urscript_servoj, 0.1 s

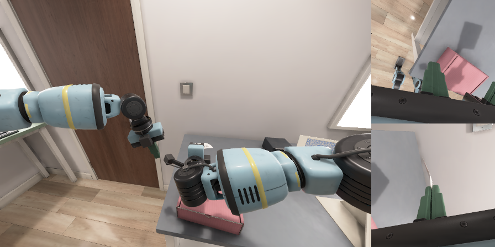R joints 127 4 -110 102 22 -89 17, 599 45 204, 96 0 -28, 28 9 96, 0. L joints 146 43 -117 99 114 -68 68, 543 202 198, 9 -22 -97, 34 -91 24, 0. Torso joints 397. Base. Camera 207 18 529, 86 18 -47, 20 -98 0
servoj([2.2090, 0.0619, -1.9265, 1.7753, 0.3873, -1.5556, 0.2920]) # right
rq_move(255) # right
servoj([2.5403, 0.7548, -2.0366, 1.7192, 1.9860, -1.1801, 1.1935]) # left
rq_move(255) # left
set_torso([0.397])
set_base([0.000, 0.000, 0.0000])

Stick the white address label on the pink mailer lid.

servoj([2.1874, -0.0635, -1.8973, 1.7262, 0.4162, -1.6325, 0.2982]) # right
servoj([2.5343, 0.7537, -2.0391, 1.7196, 1.9837, -1.1754, 1.1941]) # left
rq_move(254) # left
set_torso([0.399])
